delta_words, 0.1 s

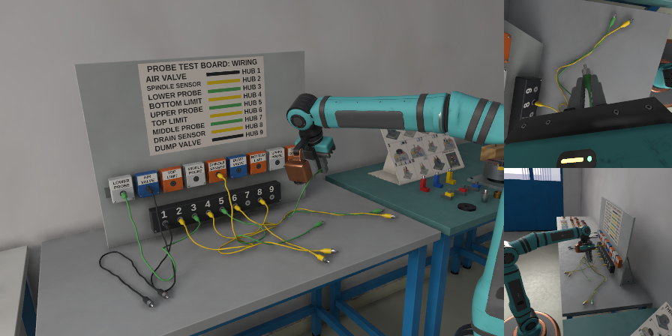R 206 375 1151, 29 89 36, 78 -1 -62, 13. Base. Camera 582, -2 30 95, 100 5 0

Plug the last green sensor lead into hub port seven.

R left 62 down 3 near 9 ccw 22 tipleft 1 close 12 B500500500
